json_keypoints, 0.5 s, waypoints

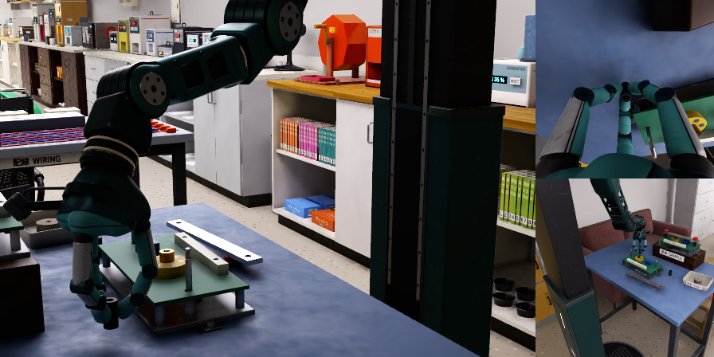R 518 267 884, 0 0 -100, -72 -69 0, 11, tips 0 -13 152, 12 7 152, -12 7 152. Base. Camera 681 1061 1202, -40 -89 -21, -91 41 -1
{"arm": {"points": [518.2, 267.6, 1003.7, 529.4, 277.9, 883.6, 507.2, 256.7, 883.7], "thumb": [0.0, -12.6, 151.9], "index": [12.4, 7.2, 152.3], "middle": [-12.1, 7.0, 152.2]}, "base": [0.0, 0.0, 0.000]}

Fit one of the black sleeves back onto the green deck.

{"arm": {"points": [442.3, 251.8, 1082.8, 448.1, 258.6, 962.7, 435.4, 243.2, 962.9], "thumb": [0.0, -2.7, 146.9], "index": [-1.8, -0.4, 144.1], "middle": [2.0, -0.5, 144.1]}, "base": [0.1, 0.0, 0.000]}
